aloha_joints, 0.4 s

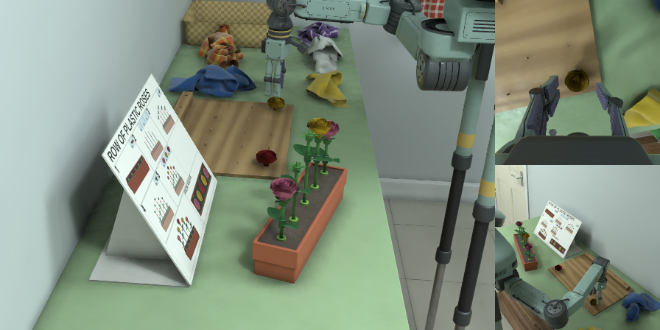R joints 86 94 -81 106 -84 97 -143, 631 -265 82, 0 0 -100, -29 -96 0, 64. Torso joints 610. Base. Camera 603 1711 806, 5 -89 -44, -100 -7 3
[1.506, 1.641, -1.419, 1.847, -1.461, 1.694, -2.495, 0.54, 0.610, 0.000, 0.000, 0.000]

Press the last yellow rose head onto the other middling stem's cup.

[1.511, 1.605, -1.468, 1.868, -1.508, 1.657, -2.487, 0.54, 0.610, 0.000, 0.000, 0.000]
